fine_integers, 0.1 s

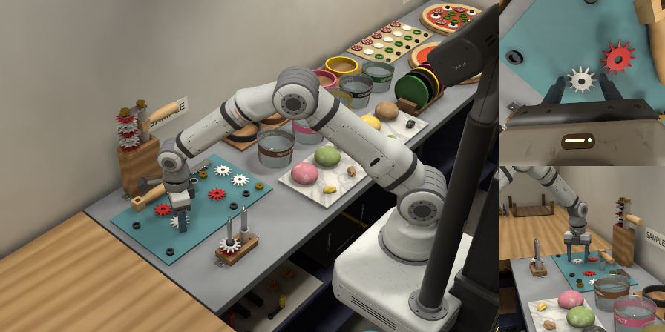R 583 323 20, -1 0 -100, 87 -49 0, 64. Base. Camera -379 1094 1190, 53 -58 -63, -74 -68 0
58307,32293,2041,-27103,-15866,96,6360,0,0,0

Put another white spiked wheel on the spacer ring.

58324,32299,2013,-27104,-15866,93,5160,10,0,0
